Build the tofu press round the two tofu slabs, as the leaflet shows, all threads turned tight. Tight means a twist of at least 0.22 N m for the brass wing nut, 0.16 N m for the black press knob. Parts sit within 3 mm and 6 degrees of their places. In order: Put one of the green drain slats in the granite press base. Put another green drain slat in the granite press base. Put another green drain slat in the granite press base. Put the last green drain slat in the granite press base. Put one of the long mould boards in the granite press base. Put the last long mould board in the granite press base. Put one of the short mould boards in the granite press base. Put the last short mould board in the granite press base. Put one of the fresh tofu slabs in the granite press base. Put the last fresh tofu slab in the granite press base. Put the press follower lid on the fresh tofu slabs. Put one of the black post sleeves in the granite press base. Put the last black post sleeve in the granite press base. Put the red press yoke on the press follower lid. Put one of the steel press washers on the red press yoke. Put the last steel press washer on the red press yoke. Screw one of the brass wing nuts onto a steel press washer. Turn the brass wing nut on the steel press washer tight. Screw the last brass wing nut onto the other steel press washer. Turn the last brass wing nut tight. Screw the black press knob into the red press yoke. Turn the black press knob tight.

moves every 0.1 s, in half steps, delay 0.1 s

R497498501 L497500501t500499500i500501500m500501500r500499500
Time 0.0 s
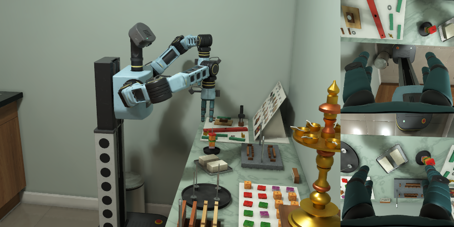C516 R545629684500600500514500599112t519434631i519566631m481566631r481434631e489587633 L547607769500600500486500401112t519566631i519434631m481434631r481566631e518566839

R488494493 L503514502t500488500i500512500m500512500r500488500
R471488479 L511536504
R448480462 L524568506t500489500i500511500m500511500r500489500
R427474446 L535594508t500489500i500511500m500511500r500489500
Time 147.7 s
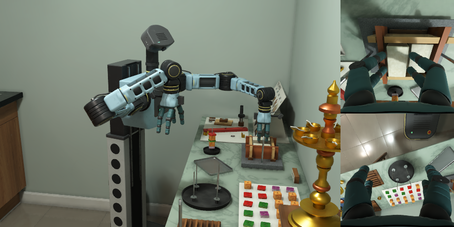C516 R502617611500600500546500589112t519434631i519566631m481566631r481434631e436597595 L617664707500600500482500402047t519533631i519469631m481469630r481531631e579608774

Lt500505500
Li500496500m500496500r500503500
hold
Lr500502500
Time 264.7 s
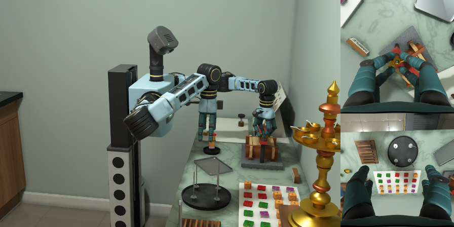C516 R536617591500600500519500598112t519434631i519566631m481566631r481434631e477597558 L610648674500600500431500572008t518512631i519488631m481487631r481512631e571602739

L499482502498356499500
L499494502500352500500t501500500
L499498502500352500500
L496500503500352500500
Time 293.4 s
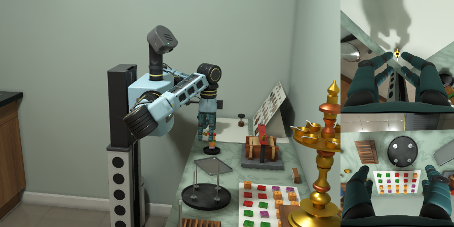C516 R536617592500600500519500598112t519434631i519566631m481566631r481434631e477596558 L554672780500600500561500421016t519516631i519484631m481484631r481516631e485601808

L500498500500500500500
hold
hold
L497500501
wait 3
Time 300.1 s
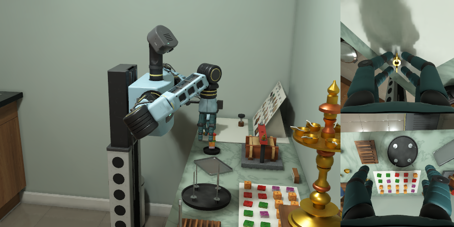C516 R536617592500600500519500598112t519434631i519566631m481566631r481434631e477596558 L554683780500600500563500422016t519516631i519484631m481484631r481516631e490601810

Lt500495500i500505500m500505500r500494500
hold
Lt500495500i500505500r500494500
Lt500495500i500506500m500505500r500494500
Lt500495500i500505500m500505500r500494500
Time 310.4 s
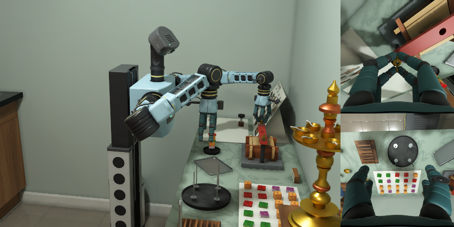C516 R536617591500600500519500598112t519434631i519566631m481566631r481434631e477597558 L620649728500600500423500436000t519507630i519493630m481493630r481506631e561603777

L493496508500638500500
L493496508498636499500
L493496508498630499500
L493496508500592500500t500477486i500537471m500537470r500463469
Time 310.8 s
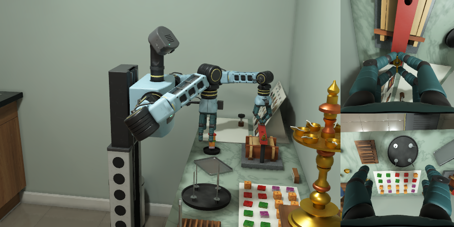C516 R536617591500600500519500598112t519434631i519566631m481566631r481434631e477597558 L620649728500600500401500512000t519506630i519493630m481493630r481506631e561603778

L493496508500550500500
hold
hold
hold
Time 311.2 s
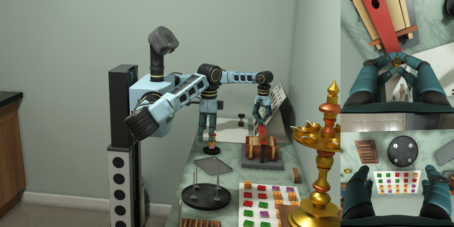C516 R536617591500600500519500598112t519434631i519566631m481566631r481434631e477597558 L620649728500600500413501550000t519506630i519493630m481493630r481506630e561603778

L495498504t500482491i500530480m500530479r500470479
L497498501t500494497i500511494m500511494r500489494
L497490501t500501500i500499500m500499500r500501500
L499482502t500503500i500497500m500497500r500503500
L498472503r500503500
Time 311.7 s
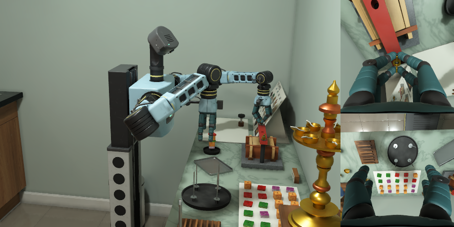C516 R536617592500600500519500598112t519434631i519566631m481566631r481434631e477597558 L620648728500600500413500550000t519507630i519491631m481491631r481507631e561603777

L496470503502492501500
L496478503502454501500
L499488502502410501500t500501500i500499500r500502500
L499496502500378500500t500502500i500498500m500499500r500503500
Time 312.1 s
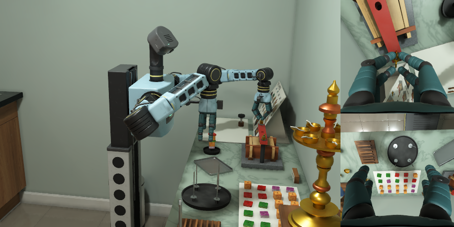C516 R536617592500600500519500598112t519434631i519566631m481566631r481434631e477597558 L620644729500600500410500544004t519510630i519490631m481489630r481510631e561602777

L499500502500364500500t500502500
L497500501501360498500t500502501m500499501
L497500501501360498500e501492498
L497498501501360498500
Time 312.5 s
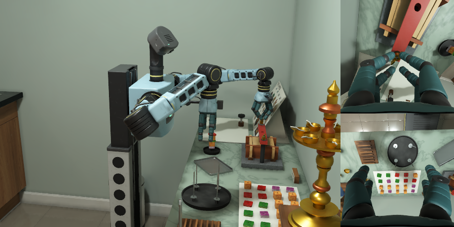C516 R536617592500600500519500598112t519434631i519566631m481566631r481434631e477597558 L620644729500600500405500470008t519512630i519488631m481488631r481512631e561602776

L497498501500360500500
L497498501500360500500
L497500501500360500500
L499500502500360500500
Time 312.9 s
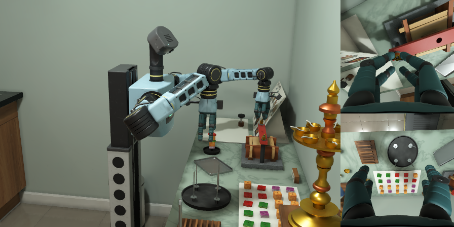C516 R536617592500600500519500598112t519434631i519566631m481566631r481434631e477597558 L620644729500600500458500409009t519513631i519488631m481488631r481512631e561601776

L499500502501360498500
L497498501501360498500
L497498501501360498500
L497498501500360500500
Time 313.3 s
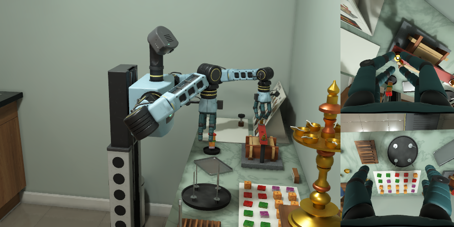C516 R536617592500600500519500598112t519434631i519566631m481566631r481434631e477597558 L620644729500600500539500408009t519512631i519488631m481488631r481512631e561601776

L499500502500360500500
L497500501500360500500e501496498
L497500501500360500500
L497498501500360500500
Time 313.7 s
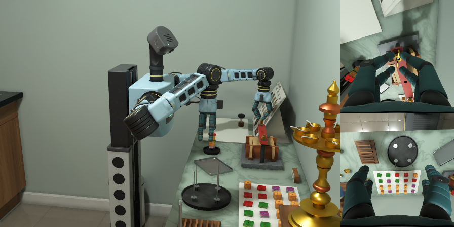C516 R536617592500600500519500598112t519434631i519566631m481566631r481434631e477597558 L620644729500600500594500467009t519512631i519488631m481488631r481512631e561601776

L497498501500360500500
L499498502500358500500
L499502502500368500500
L499514502500408500500
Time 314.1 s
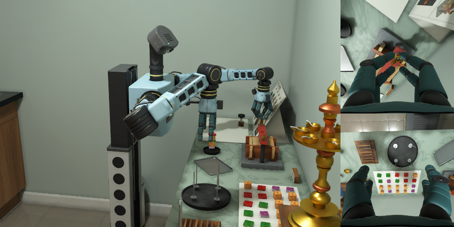C516 R536617592500600500519500598112t519434631i519566631m481566631r481434631e477596558 L620644729500600500588500547009t519512631i519488631m481488631r481512631e561601777

L497526501500464500500
L497524501500534500500
L497516501500590500500
L497506501500624500500e501498498
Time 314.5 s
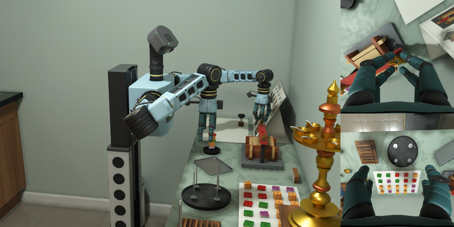C516 R536617592500600500519500598112t519434631i519566631m481566631r481434631e477596558 L620647729500600500568500573009t519512631i519488631m481488631r481512631e561602777

L497502501500636500500
L496500503500640500500m500499500
L496500503500640500500m500498500
L498500503498640499500m500497500
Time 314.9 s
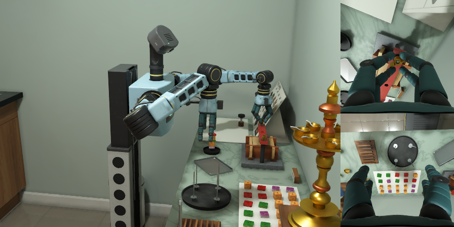C516 R536617592500600500519500598112t519434631i519566631m481566631r481434631e476596558 L620648728500600500600500506009t519512631i519488631m481489631r481512631e561602777

L498500503498640499500
L499500502498640499500m500496501
L497498501500640500500
L497498501500640500500
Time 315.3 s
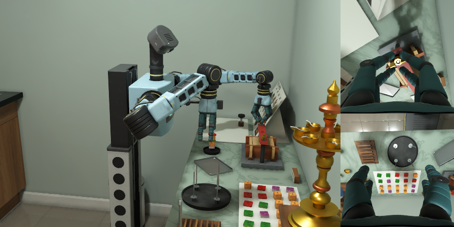C516 R536617592500600500519500598112t519434631i519566631m481566631r481434631e476596558 L620648729500600500571500430008t519512631i519488631m481488630r481512631e561603777

L497498501500640500500
L497498501500640500500t499500500m500501500
L497498501500640500500e497494501
L497500501498640499500
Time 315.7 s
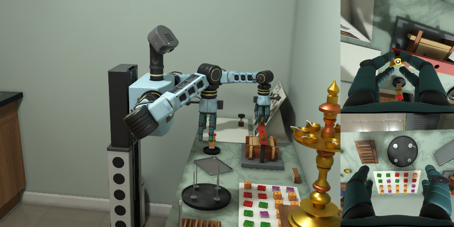C516 R536617592500600500519500598112t519434631i519566631m481566631r481434631e477596558 L620648729500600500497500400008t519512631i519488631m481486631r481512631e561603777

L497498501498638499500
L497498501500638500500t500501500
L497498501500640500500
L497500501500640500500
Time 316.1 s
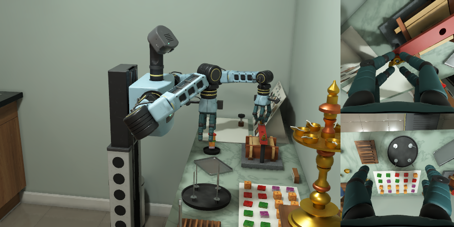C516 R536617592500600500519500598112t519434631i519566631m481566631r481434631e477596558 L620648729500600500424500434008t518512631i519488631m481487631r481512631e561602777

L496500503500640500500
L496500503500640500500t500502501
L496498503500632500500
L499498502500594500500
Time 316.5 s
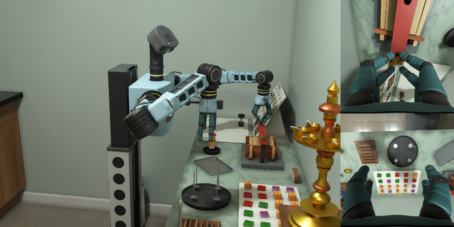C516 R536617592500600500519500598112t519434631i519566631m481566631r481434631e477596558 L620648728500600500401500512008t519512631i519488631m481487631r481512631e561603777

hold
L499500502500516500500
hold
hold
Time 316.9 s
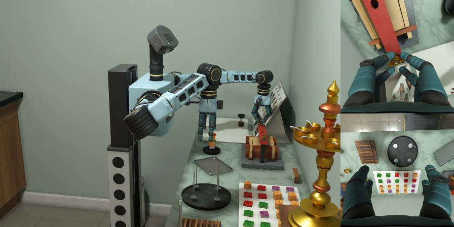C516 R536617592500600500519500598112t519434631i519566631m481566631r481434631e477596558 L620648729500600500414500551009t519513631i519488631m481487631r481512631e561603777

hold
L497484501500452500500
L497470501500402500500
L497470501500366500500e499484497
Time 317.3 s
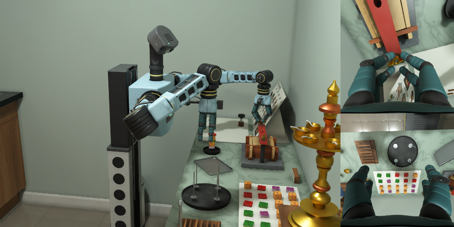C516 R536617592500600500519500598112t519434631i519566631m481566631r481434631e477596558 L620647729500600500408500539009t519513631i519488631m481487631r481512631e561603777

L497482501500354500500t500499499
L497494501500352500500
L499498502500352500500t500499500
L499500502500352500500
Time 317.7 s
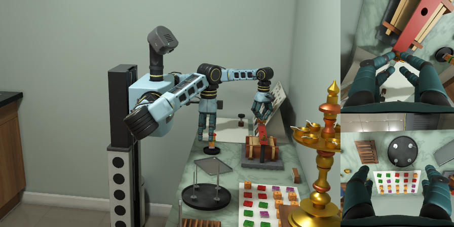C516 R536617592500600500519500598112t519434631i519566631m481566631r481434631e477597558 L620644729500600500410500456009t519512631i519488631m481487631r481512631e561601777

L499500502500352500500
L497498501501352498500
L497498501501352498500
L497498501501352498500e501494498
